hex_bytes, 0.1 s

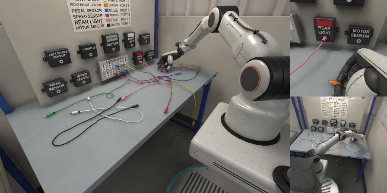R 123 417 1085, -40 86 -32, -62 1 79, 0, tips 24 53 154, 26 78 156, 9 62 92, -14 58 82, -30 58 75. Base. Camera 422, -1 52 86, 100 2 0

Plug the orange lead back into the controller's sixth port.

8AF7F07047DC7E980DFFF7FE7DA80D7F782581A8008008007FE8067EC7FE8047F4800800800
